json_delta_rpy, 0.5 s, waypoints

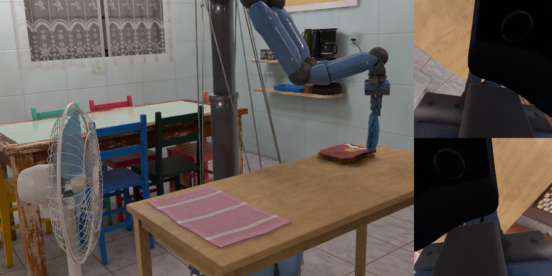R 554 -59 1014, 0 0 -100, 100 0 0, 9. L 553 59 1014, 0 0 -100, -100 0 0, 11. Base. Camera 479 -2013 1348, -32 92 -22, 95 32 -4

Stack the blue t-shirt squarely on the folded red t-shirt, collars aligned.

{"right": {"position": {"x": -0.1, "y": 0.4, "z": 0.3}, "rotation": {"roll": 0.0, "pitch": 0.0, "yaw": 0.1}, "grip": 0.06}, "left": {"position": {"x": 0.0, "y": 0.6, "z": 0.1}, "rotation": {"roll": 0.0, "pitch": 0.0, "yaw": 0.2}, "grip": 0.06}, "base": {"forward": 0.0, "left": -0.1, "turn_left": 0.0}}
